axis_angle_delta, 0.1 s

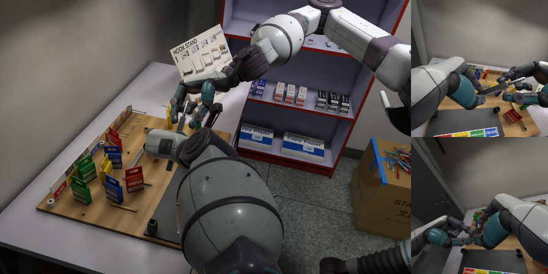R 685 -28 266, 9 79 -60, 99 -12 -1, 15, tips 22 33 153, 23 83 155, 9 55 93. L 694 37 223, 5 -74 -67, -99 -11 4, 2, tips 22 -40 153, 25 -68 155, 9 -56 79. Base. Camera 482 660 756, 16 -78 -60, -96 -26 8

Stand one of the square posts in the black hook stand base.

right position: 0.0 -0.2 0.1; rotation: 1.00 0.01 -0.03 0.5; gripper: 1.0; thumb: 0.0 0.4 0.0; index: 0.0 -0.5 0.0; middle: 0.0 0.0 0.0
left position: 0.0 0.0 0.0; gripper: 0.0; thumb: 0.3 -1.5 -0.4; index: 0.3 1.7 -0.6; middle: 0.0 0.0 0.0
base: 0.0 0.0 0.0
